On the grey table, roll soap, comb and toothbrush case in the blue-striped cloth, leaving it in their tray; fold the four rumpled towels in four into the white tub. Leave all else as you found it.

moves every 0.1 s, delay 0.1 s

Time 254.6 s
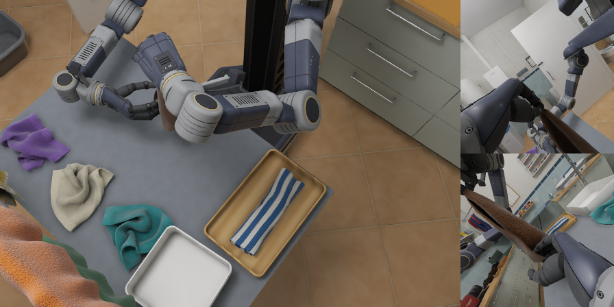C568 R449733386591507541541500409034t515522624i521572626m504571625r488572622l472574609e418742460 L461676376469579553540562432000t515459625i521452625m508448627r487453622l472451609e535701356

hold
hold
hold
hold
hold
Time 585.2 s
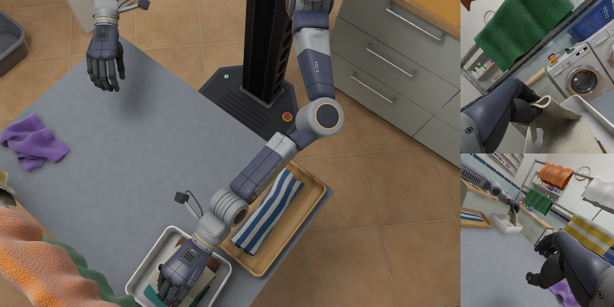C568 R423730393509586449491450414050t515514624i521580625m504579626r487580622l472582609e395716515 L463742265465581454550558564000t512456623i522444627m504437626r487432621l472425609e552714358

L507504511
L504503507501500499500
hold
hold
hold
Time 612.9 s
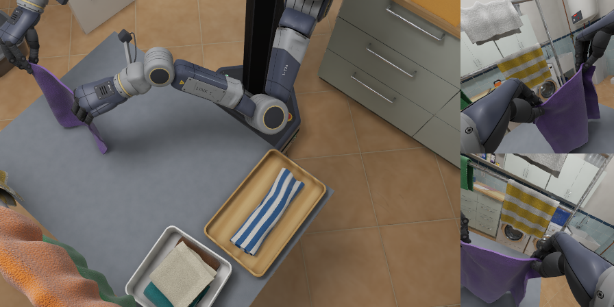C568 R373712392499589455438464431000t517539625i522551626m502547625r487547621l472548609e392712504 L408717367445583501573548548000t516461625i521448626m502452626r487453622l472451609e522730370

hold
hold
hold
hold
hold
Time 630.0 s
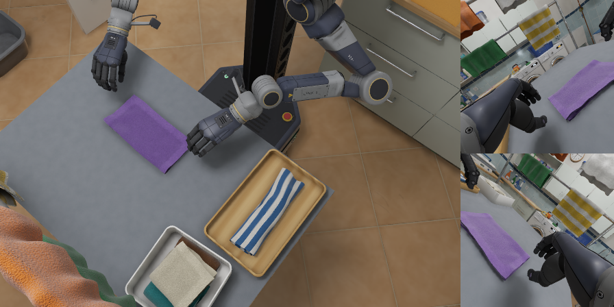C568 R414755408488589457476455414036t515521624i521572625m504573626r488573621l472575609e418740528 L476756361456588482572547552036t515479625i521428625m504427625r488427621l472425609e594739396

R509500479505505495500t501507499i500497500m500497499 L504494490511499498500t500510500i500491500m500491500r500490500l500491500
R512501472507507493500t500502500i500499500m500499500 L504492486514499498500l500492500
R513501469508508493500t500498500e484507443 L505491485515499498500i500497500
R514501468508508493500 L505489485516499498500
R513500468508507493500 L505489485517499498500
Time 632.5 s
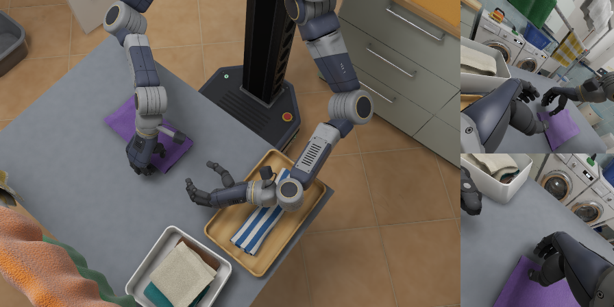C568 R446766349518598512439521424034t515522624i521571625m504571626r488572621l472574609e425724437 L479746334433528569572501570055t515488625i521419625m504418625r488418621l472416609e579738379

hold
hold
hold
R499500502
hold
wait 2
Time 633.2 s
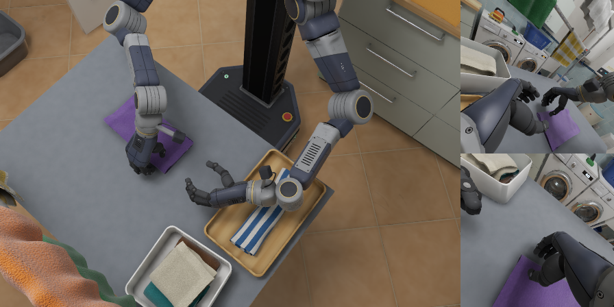C568 R446766350518598512439521424034t515522624i521571625m504571626r488572621l472574609e425724437 L479746334433528569572501570055t515488625i521419625m504418625r488418621l472416609e579737379

R500503502
R501507502
R501510503 L499499502
R501509503
R500508502
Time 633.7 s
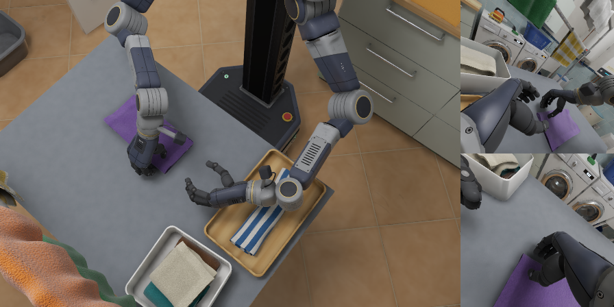C568 R446769350518598512439521424034t515522624i521571625m504571626r488572621l472574609e425726438 L479746334433528569572501570055t515488625i521419625m504418625r488418621l472416609e579737379

R500507502
R501505502
hold
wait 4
R500498502
hold
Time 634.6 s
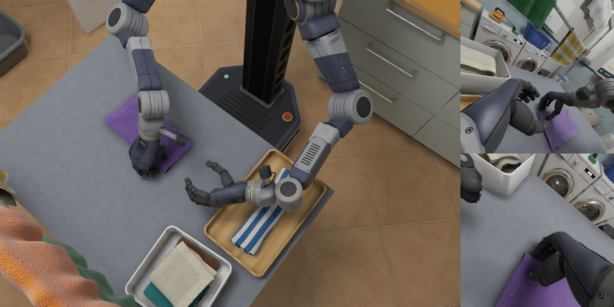C568 R446772350518598512439521424034t515522624i521571625m504571626r488572621l472574609e426727439 L479746334433528569572501570055t515488625i521419625m504418625r488418621l472416609e579738379

hold
hold
R500499502t500504500i500496500m500494500r500496500l500494500
hold
R501500503t500504500i500496500m500494500r500496500l500495500
R501500503t500504500i500496500m500494500r500496500l501495500
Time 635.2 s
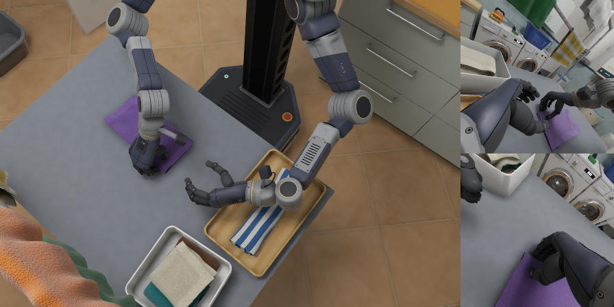C568 R446772351518598512439521424027t515526624i521568625m504566626r488568621l472569609e426727439 L479746334433528569572501570055t515488625i521419625m504418625r488418621l472416609e579738379

R501499503t500504500i500496500m500494500r500496500l501495500
R501499503t500504500i500496500m500494499r500496500l500495500
R501500503t500504500i500496500m500494499r500496500l500495500e498497499
R501500503t500504500i500496500m500495500r500496500l500495500
R501499503t500504500i500495500m500495500r500496500l500495500
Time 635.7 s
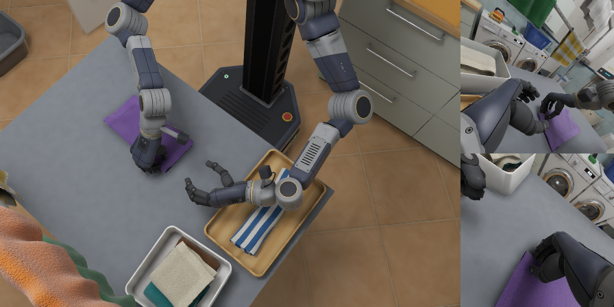C568 R447772352518598512439521424013t515531624i521562625m504557625r488562621l472561609e425727439 L479746334433528569572501570055t515488625i521419625m504418625r488418621l472416609e579738379

Rt500504500i500495500m500495500r500496500l500495500
Rt499504500i500495500m500495500r500496500l500495500
Rt499504500i500495500m500495500r500496500l500495500
Rt500505500i500495500m500495500r500496500l500495500
Rt500505500i500495500m500496500r500496500l500495500
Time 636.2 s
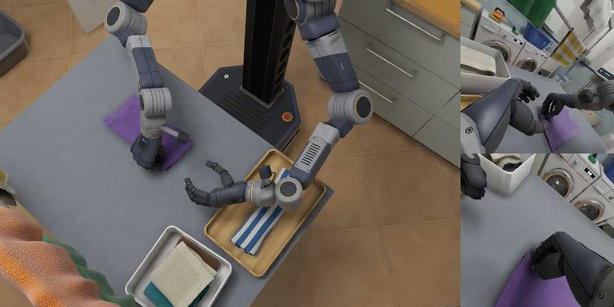C568 R447772352518598512439521424000t515537624i521554626m504550626r488556621l472553609e425727439 L479746334433528569572501570055t515488625i521419625m504418625r488418621l472416609e579738379

R500499502t500505500i500494499r500496500
Rt500505500i500494499r500496500
Rt500506500r500495500
Rt500507499r500495500
Rt502515494i499492497m501496497
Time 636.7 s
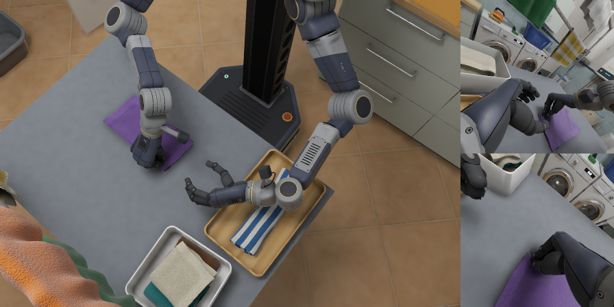C568 R447772352518598512439521424000t514540626i521550625m504548626r488549622l472549609e425727440 L479746334433528569572501570055t515488625i521419625m504418625r488418621l472416609e579738379

Rt503530487i498484493m501492495
Rt505539480i497479489m501489494
hold
R500497501m501490494
R500494501
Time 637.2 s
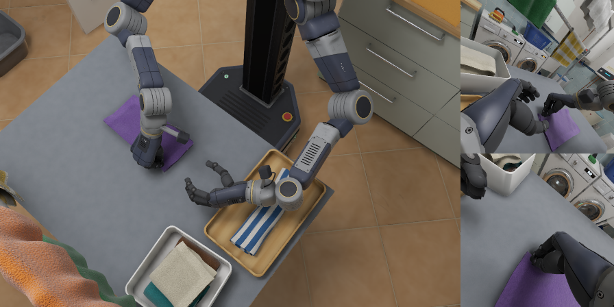C568 R447772352518598512439521424000t515547624i522551626m506548626r488547621l472549609e425727440 L479746334433528569572501570055t515488625i521419625m504418625r488418621l472416609e579738379

R500491501i496477489
R500490501
R500492502
R500496502
hold
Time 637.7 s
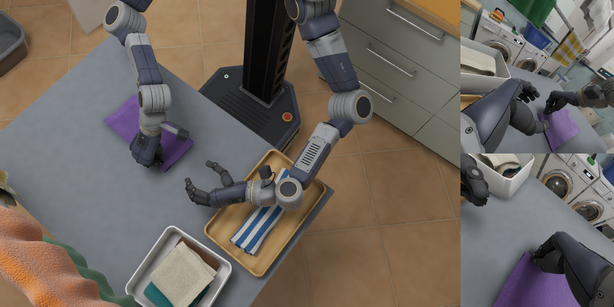C568 R447768352518598512439521424000t515547624i522551626m506548626r488547621l472549609e424726439 L479746334433528569572501570055t515488625i521419625m504418625r488418621l472416609e579738379

hold
R500499501t500496500i499500500m498503500r500504500l500504500
Rt499495500
Ri500501500m498503500
Rt500500499i500499499
Rt500503499i500498499m499500500
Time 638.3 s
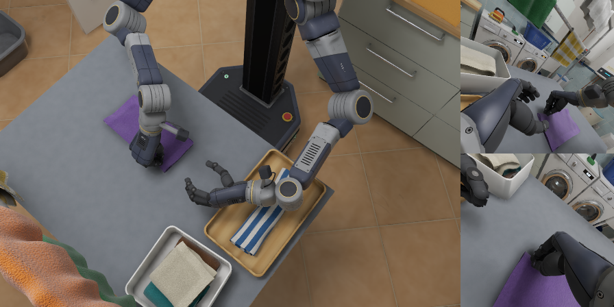C568 R447768352518598512439521424000t514542624i522552626m504550626r488550621l472553609e424726439 L479746334433528569572501570055t515488625i521419625m504418625r488418621l472416609e579738379

Rt501504498i500497499
Ri500498500r500501500
R499499501t501496500i501504501m500505500r499507501l499506501
R499498500500500501500t500484501i500515501m500513501r500514501l500511501
R500498500501499504500t500477501i500522501m500523502r500517500l500517500
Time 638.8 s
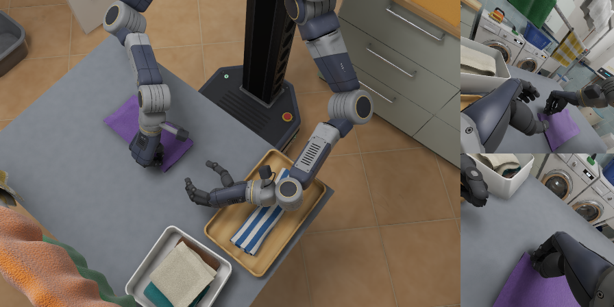C568 R447768352518598512439521424000t514541623i522553627m503553626r487555622l471556610e424726439 L479746334433528569572501570055t515488625i521419625m504418625r488418621l472416609e579738379

R500499500501499506500i499518499m501517500l501516499
R500499500500499504500r500509499
R499499500t501497500i499502498m501502498r500506500l501506499
hold
R499500500l500501500
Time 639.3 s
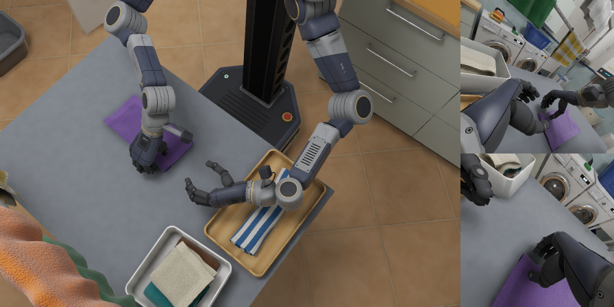C568 R447767351512598513439518423038t514520624i521573626m504573625r487573622l473575609e425724437 L479746334433528569572501570055t515488625i521419625m504418625r488418621l472416609e579738379

R499503501
R499506502
R499507502
R499506501
R500506501
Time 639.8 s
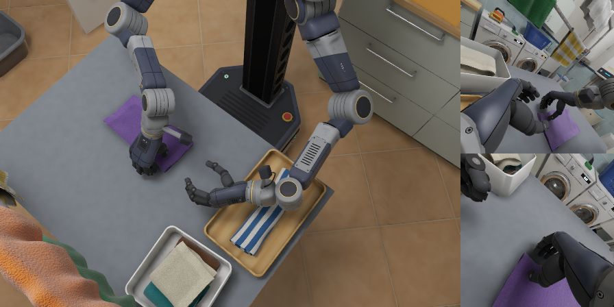C568 R446770351512598513439518423038t515520624i521573625m504573625r487574622l472576609e426725438 L479746334433528569572501570055t515488625i521419625m504418625r488418621l472416609e579738379

R501505502
R500503502
hold
hold
Rt500501500r500499500l500499500
R501499502t500505500i500496500m500495500r500495500l500495500
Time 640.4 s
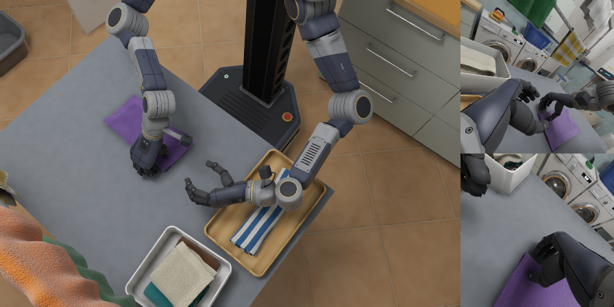C568 R446772351512598513439518423038t515520624i521573625m504573625r487574622l472576609e426726438 L479746334433528569572501570055t515488625i521419625m504418625r488418621l472416609e579738379

R501499503l500495500
R501500503t500505500i500496500r500495500l500495500
R501500503t500504500i500496500m500495500r500495500l500495500
R502499503t500504500i500496500r500495500l500495500
R501499503t500504500i500496500m500495500r500494500l500495500
